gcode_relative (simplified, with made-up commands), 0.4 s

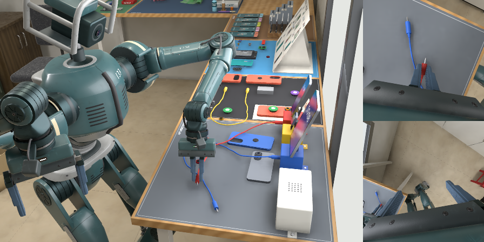R 375 -420 313, 0 -1 -100, -50 -86 1, 110. L 397 56 35, 13 -28 -95, -89 -45 1, 12. Base. Camera 936 -747 818, -50 69 -51, 83 55 -7

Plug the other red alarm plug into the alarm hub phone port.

T2 G91 G1 X40.6 Y14.5 Z57.6 A-0.1 B-0.6 C22.6 S0.0
